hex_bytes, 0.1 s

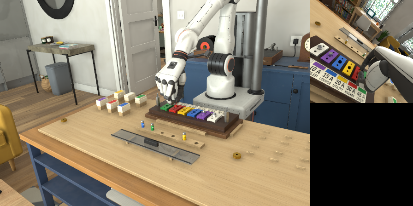R 55 439 1069, -2 100 -2, -61 -3 -79, 0, tips 24 51 154, 26 79 157, 9 64 88, -15 61 79, -32 60 72. Base. Camera 1358, -3 37 93, 100 7 0

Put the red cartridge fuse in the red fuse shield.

800800800800800800FFF80681E7E980D7F47F2800800800800800800800800800800800800
